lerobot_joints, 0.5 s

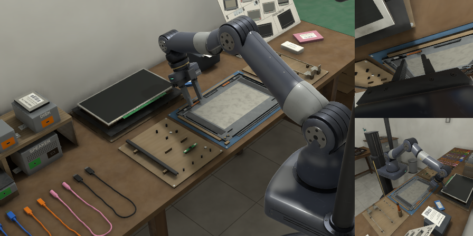R joints 11 68 40 -1 100 -2, 586 -102 833, -46 7 -89, -15 -99 0, 40. Torso joints 440. Camera -263 1010 1816, 51 -61 -60, -80 -60 -7
{"j1.pos": 10.6, "j2.pos": 67.6, "j3.pos": 39.7, "j4.pos": -1.0, "j5.pos": 100.1, "j6.pos": -1.9, "grip.pos": 37, "t1.pos": 439.5}

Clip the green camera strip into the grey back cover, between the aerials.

{"j1.pos": 5.1, "j2.pos": 48.0, "j3.pos": 72.7, "j4.pos": 0.8, "j5.pos": 67.9, "j6.pos": 3.6, "grip.pos": 29, "t1.pos": 439.5}
